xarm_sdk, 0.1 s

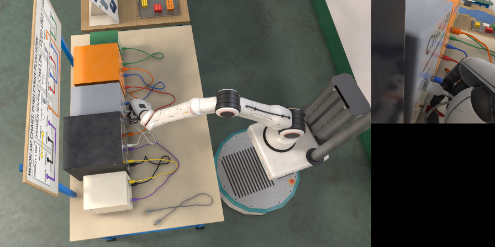R 751 -413 44, 38 -8 -92, -21 -98 0, 0, tips 23 53 156, 26 80 158, 9 64 89, -14 62 79, -31 60 72. Base. Camera 733 342 1683, -15 -35 -93, -94 33 3
arm.set_servo_cartesian([751.3, -412.6, 43.9, -180.0, -23.0, -12.1])
arm.set_gripper_position(0)
arm.move_thumb(22.7, 52.5, 155.5)
arm.move_index(25.6, 79.7, 158.1)
arm.move_middle(9.3, 63.7, 89.1)
arm.move_ring(-14.1, 61.6, 79.3)
arm.move_little(-31.3, 59.9, 71.9)
base.move(0.0, 0.0, 0.0)

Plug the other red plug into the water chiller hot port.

arm.set_servo_cartesian([758.0, -411.0, 45.7, -179.9, -23.9, -12.2])
arm.move_thumb(27.7, 73.5, 144.3)
arm.move_index(30.6, 57.7, 144.1)
arm.move_middle(9.4, 63.6, 89.0)
arm.move_ring(-14.2, 61.8, 79.1)
arm.move_little(-30.6, 59.9, 72.0)
base.move(0.1, 0.0, 0.0)
